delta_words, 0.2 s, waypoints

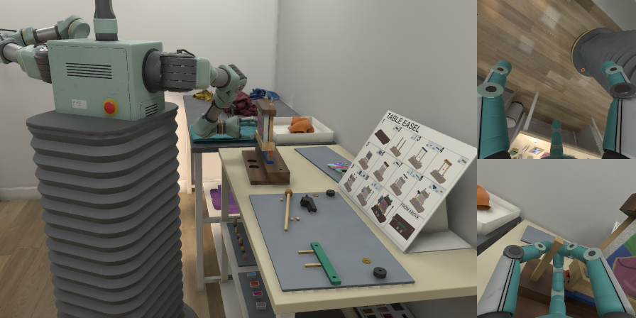R 100 435 1659, 99 -1 13, 13 1 -99, 8, tips 0 -18 145, 6 7 142, -6 7 142. L -610 290 1610, 0 100 -1, 94 0 -33, 142, tips 0 82 146, 72 -41 146, -72 -41 146. Base. Camera 571, 1 33 94, 100 -2 0

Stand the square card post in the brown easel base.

R right 1 down 15 tipaway 0 close 8t500514493i491491493m508491494 L right 0t500500501i499500500m500500500 B500500500
